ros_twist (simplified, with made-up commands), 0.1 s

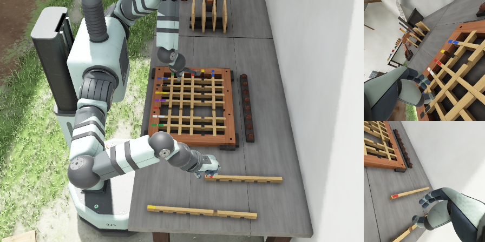R 428 -399 154, 1 0 -100, 90 44 1, 28, tips 13 19 104, 20 60 106, 6 60 106, -9 34 56. L 319 134 82, -5 5 -100, 0 -100 -5, 17, tips 12 -24 104, 20 -54 105, 5 -54 105, -8 -34 55. Base. Camera 371 -1045 1160, -2 65 -76, 100 4 1

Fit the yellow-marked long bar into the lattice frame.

right_twist: {linear: {x: 0.018, y: 0.001, z: -0.008}, angular: {x: 0.00, y: 0.00, z: 0.00}}
right_gripper: {position: 0.028}
right_thumb: {thumb_x: 0.000, thumb_y: 0.000, thumb_z: 0.000}
right_index: {index_x: 0.000, index_y: 0.000, index_z: 0.000}
right_middle: {middle_x: 0.000, middle_y: 0.000, middle_z: 0.000}
right_ring: {ring_x: 0.000, ring_y: 0.000, ring_z: 0.000}
left_twist: {linear: {x: 0.019, y: -0.002, z: -0.004}, angular: {x: 0.00, y: 0.00, z: 0.00}}
left_gripper: {position: 0.018}
left_thumb: {thumb_x: 0.000, thumb_y: 0.000, thumb_z: 0.000}
left_index: {index_x: 0.000, index_y: 0.000, index_z: 0.000}
left_middle: {middle_x: 0.000, middle_y: 0.000, middle_z: 0.000}
left_ring: {ring_x: 0.000, ring_y: 0.000, ring_z: 0.000}
cmd_vel: {linear: {x: 0.011, y: 0.001}, angular: {z: 0.00}}
